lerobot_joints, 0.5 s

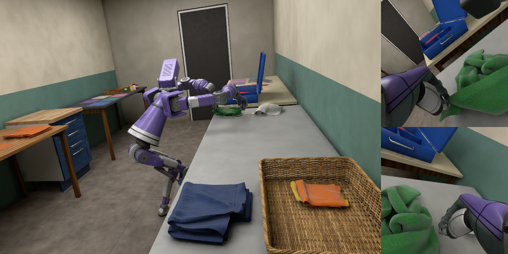R joints 129 37 -90 78 -113 63 -135, 706 -168 53, 2 2 -100, 100 4 2, 0, tips 15 44 124, 21 54 126, 4 51 125, -12 51 122. L joints 142 8 -100 93 73 -105 124, 557 -7 75, 3 2 -100, -73 -69 -3, 0, tips 15 -41 123, 20 -56 126, 4 -54 125, -12 -49 121. Torso joints 255. Base. Camera -724 -1953 608, 44 85 -28, 87 -49 -12
{"right_j1.pos": 129.2, "right_j2.pos": 37.1, "right_j3.pos": -89.7, "right_j4.pos": 77.9, "right_j5.pos": -113.2, "right_j6.pos": 62.6, "right_j7.pos": -135.3, "right_grip.pos": 0, "right_thumb_x.pos": 14.9, "right_thumb_y.pos": 43.7, "right_thumb_z.pos": 124.2, "right_index_x.pos": 21.2, "right_index_y.pos": 53.6, "right_index_z.pos": 126.0, "right_middle_x.pos": 3.8, "right_middle_y.pos": 50.6, "right_middle_z.pos": 125.2, "right_ring_x.pos": -12.2, "right_ring_y.pos": 51.0, "right_ring_z.pos": 121.7, "left_j1.pos": 141.8, "left_j2.pos": 7.9, "left_j3.pos": -99.8, "left_j4.pos": 92.6, "left_j5.pos": 72.8, "left_j6.pos": -104.7, "left_j7.pos": 123.7, "left_grip.pos": 0, "left_thumb_x.pos": 15.3, "left_thumb_y.pos": -41.0, "left_thumb_z.pos": 123.2, "left_index_x.pos": 20.4, "left_index_y.pos": -55.8, "left_index_z.pos": 125.7, "left_middle_x.pos": 3.7, "left_middle_y.pos": -54.3, "left_middle_z.pos": 125.0, "left_ring_x.pos": -12.2, "left_ring_y.pos": -49.2, "left_ring_z.pos": 121.4, "t1.pos": 255.1, "forward.pos": 0.0, "left.pos": 0.0, "turn_left.pos": 0.0}

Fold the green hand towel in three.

{"right_j1.pos": 128.5, "right_j2.pos": 37.1, "right_j3.pos": -89.9, "right_j4.pos": 78.0, "right_j5.pos": -113.8, "right_j6.pos": 61.9, "right_j7.pos": -134.9, "right_grip.pos": 0, "right_thumb_x.pos": 15.8, "right_thumb_y.pos": 47.9, "right_thumb_z.pos": 122.9, "right_index_x.pos": 20.8, "right_index_y.pos": 50.2, "right_index_z.pos": 124.9, "right_middle_x.pos": 4.0, "right_middle_y.pos": 49.7, "right_middle_z.pos": 124.7, "right_ring_x.pos": -12.2, "right_ring_y.pos": 51.1, "right_ring_z.pos": 121.6, "left_j1.pos": 141.8, "left_j2.pos": 7.9, "left_j3.pos": -99.8, "left_j4.pos": 92.6, "left_j5.pos": 72.8, "left_j6.pos": -104.7, "left_j7.pos": 123.8, "left_grip.pos": 0, "left_thumb_x.pos": 17.3, "left_thumb_y.pos": -56.2, "left_thumb_z.pos": 117.2, "left_index_x.pos": 20.2, "left_index_y.pos": -43.8, "left_index_z.pos": 120.8, "left_middle_x.pos": 4.4, "left_middle_y.pos": -50.1, "left_middle_z.pos": 122.6, "left_ring_x.pos": -12.2, "left_ring_y.pos": -49.2, "left_ring_z.pos": 121.4, "t1.pos": 255.1, "forward.pos": 0.1, "left.pos": 0.1, "turn_left.pos": 0.0}
